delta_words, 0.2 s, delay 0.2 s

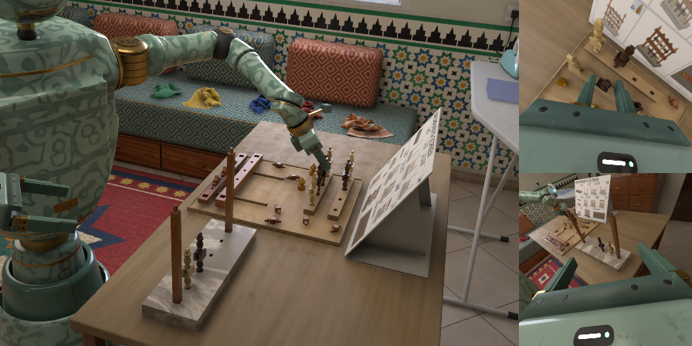R -304 488 777, 86 33 38, 40 0 -91, 110. L 218 657 1343, 57 82 5, 10 0 -100, 34. Base. Camera 752, 3 46 89, 100 -6 0

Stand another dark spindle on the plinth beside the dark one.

R right 0 tipaway 0 L right 1 down 1 tipaway 0 close 34
